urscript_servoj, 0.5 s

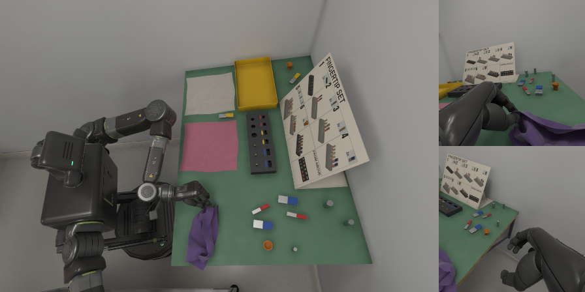R joints 131 73 -73 65 104 -93 8, 526 -500 203, 0 42 -91, 100 0 -1, 42, tips 15 18 124, 24 75 125, 7 75 125, -10 40 66, -22 39 60. L joints 116 -1 -96 111 27 -95 133, 518 -163 52, 51 -43 -74, -86 -25 -45, 0, tips 16 -39 126, 18 -52 126, 6 -45 63, -10 -43 56, -22 -42 51. Torso joints 114. Base. Camera 641 -347 846, -4 46 -89, 97 -20 -14
servoj([2.2880, 1.2685, -1.2821, 1.1393, 1.8221, -1.6267, 0.1452]) # right
rq_move(144) # right
set_thumb([0.015, 0.018, 0.124]) # right
set_index([0.024, 0.075, 0.125]) # right
set_middle([0.007, 0.075, 0.125]) # right
set_ring([-0.010, 0.040, 0.066]) # right
set_little([-0.022, 0.039, 0.060]) # right
servoj([2.0240, -0.0120, -1.6670, 1.9320, 0.4718, -1.6593, 2.3228]) # left
rq_move(255) # left
set_thumb([0.016, -0.039, 0.126]) # left
set_index([0.018, -0.052, 0.126]) # left
set_middle([0.006, -0.045, 0.063]) # left
set_ring([-0.010, -0.043, 0.056]) # left
set_little([-0.022, -0.042, 0.051]) # left
set_torso([0.114])
set_base([0.000, 0.000, 0.0000])

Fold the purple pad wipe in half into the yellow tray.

rq_move(145) # right
set_middle([0.006, 0.075, 0.125]) # right
set_ring([-0.010, 0.040, 0.065]) # right
set_little([-0.021, 0.039, 0.060]) # right
servoj([2.0817, 0.1284, -1.5265, 1.9501, 0.6980, -1.5099, 2.1260]) # left
rq_move(254) # left
set_thumb([0.017, -0.056, 0.120]) # left
set_index([0.019, -0.037, 0.120]) # left
set_little([-0.021, -0.042, 0.051]) # left
